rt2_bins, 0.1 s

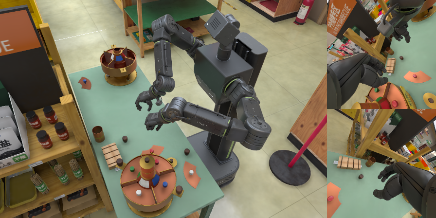R 491 10 272, 0 -1 -100, 78 -63 1, 30, tips 12 18 104, 20 61 105, 6 60 105, -8 34 55, -18 32 50. L 511 176 321, 0 -1 -100, -69 72 -1, 10, tips 12 -28 104, 20 -51 105, 6 -51 105, -9 -34 56, -19 -34 49. Base. Camera 775 791 1170, -30 -61 -74, -90 44 1

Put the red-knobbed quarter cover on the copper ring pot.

0 129 136 111 128 128 131 162 128 128 128 128 128 128 128 128 128 128 128 128 128 128 128 129 130 125 128 128 128 222 128 128 128 128 128 128 128 128 128 128 128 128 128 128 128 128 128 128
